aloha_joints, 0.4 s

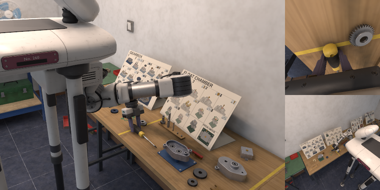R joints 40 102 -109 140 -94 89 8, 515 57 17, 0 -34 -94, 100 1 0, 34. Torso joints 667. Base. Camera -163 -848 753, 56 71 -43, 80 -60 6
[0.697, 1.780, -1.899, 2.441, -1.634, 1.547, 0.143, 0.31, 0.667, 0.000, 0.000, 0.000]

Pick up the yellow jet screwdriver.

[0.709, 1.801, -1.862, 2.450, -1.597, 1.557, 0.135, 0.00, 0.667, 0.000, 0.000, 0.000]
